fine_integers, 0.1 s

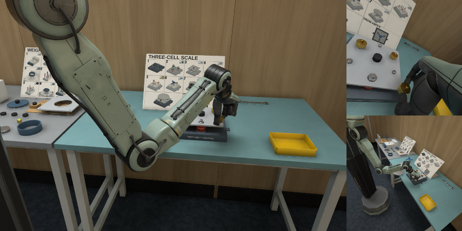R 654 130 942, 4 2 -100, 90 43 4, 12, tips 23 34 129, 23 77 131, 8 53 77, -14 51 68. Base. Camera 19 -536 1405, 47 77 -44, 86 -52 0
65361,12964,94191,16626,26437,614,1238,2277,3358,12888,2337,7665,13073,799,5347,7653,-1372,5058,6765,0,0,0

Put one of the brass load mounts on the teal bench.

67545,8576,92581,16695,26296,562,0,2285,3972,12625,2478,6778,12719,799,5298,7680,-1370,5062,6756,-2,0,1
